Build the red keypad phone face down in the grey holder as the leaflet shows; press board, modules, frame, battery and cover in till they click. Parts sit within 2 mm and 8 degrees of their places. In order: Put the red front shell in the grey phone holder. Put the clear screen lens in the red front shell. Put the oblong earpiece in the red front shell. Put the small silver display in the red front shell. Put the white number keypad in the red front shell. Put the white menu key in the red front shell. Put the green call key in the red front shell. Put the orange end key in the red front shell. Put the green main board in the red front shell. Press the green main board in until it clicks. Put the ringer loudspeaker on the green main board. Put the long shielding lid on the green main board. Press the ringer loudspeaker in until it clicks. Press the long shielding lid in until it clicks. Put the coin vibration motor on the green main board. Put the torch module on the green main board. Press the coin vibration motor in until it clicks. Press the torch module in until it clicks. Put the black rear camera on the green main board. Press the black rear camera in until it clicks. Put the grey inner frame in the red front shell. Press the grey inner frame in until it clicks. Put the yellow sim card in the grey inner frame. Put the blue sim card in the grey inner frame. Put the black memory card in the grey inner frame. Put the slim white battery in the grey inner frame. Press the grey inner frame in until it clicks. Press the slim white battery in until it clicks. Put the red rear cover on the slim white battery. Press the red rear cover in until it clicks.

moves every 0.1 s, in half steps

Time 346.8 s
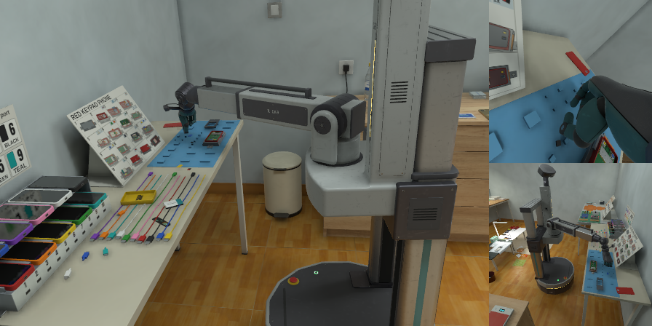C524 R425650674500600500476500597000t518534604i518562604m507536586r491532579l482532570e455600633

R487516498500492500500
R477528498502486500500
R478530500502488500500
R485526499500492500500
R491524498
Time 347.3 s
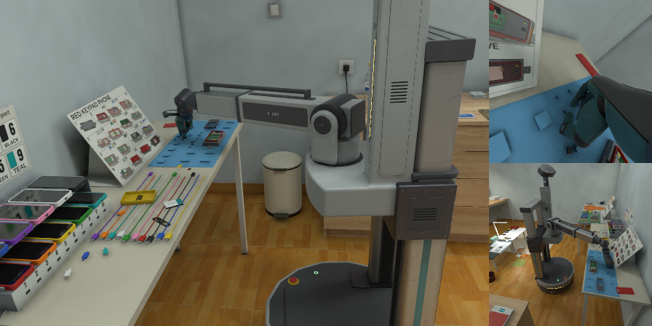C524 R421657674500600500468500595000t518534604i518562604m507536586r491532579l482532570e453605633

R496520499500498500500
R498512500
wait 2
Rt499501501i500498500
Rt500505500i501495499
hold
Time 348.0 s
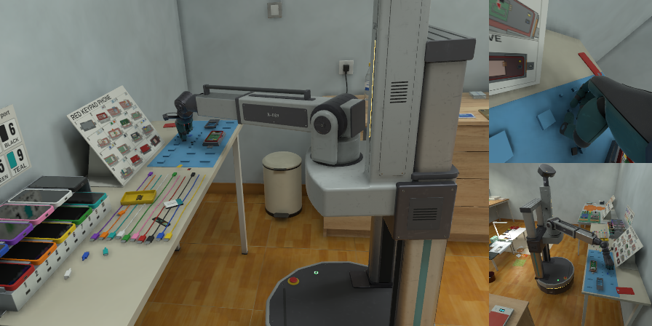C524 R420659674500600500467500594000t517535604i519560604m507536586r491532579l482532570e453608634

Rt500504500i501495499
Ri501495499
Rt500501500i500500499
R500500498t500502500i500500499
Rt500503500
